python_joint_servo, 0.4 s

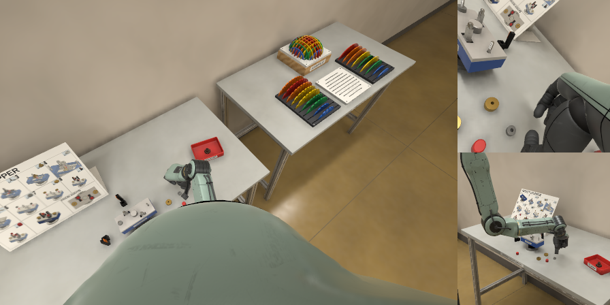R joints -6 4 84 30 -65 -57, 535 156 53, 0 0 -100, 57 82 0, 13, tips 22 34 129, 23 79 130, 8 53 90, -13 48 79. Torso joints 842. Base. Camera 98 -10 988, 53 -8 -85, -15 -99 0
arm.servo_j([-0.108, 0.065, 1.466, 0.531, -1.131, -0.993])
arm.gripper.move(0.013)
arm.move_thumb(0.022, 0.034, 0.129)
arm.move_index(0.023, 0.079, 0.130)
arm.move_middle(0.008, 0.053, 0.090)
arm.move_ring(-0.013, 0.048, 0.079)
torso.move(0.842)
base.move(0.000, 0.000, 0.000)

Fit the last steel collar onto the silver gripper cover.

arm.servo_j([-0.128, 0.053, 1.432, 0.534, -1.080, -1.000])
arm.move_thumb(0.022, 0.033, 0.129)
arm.move_middle(0.007, 0.053, 0.089)
arm.move_ring(-0.013, 0.048, 0.080)
base.move(0.000, 0.000, -0.001)
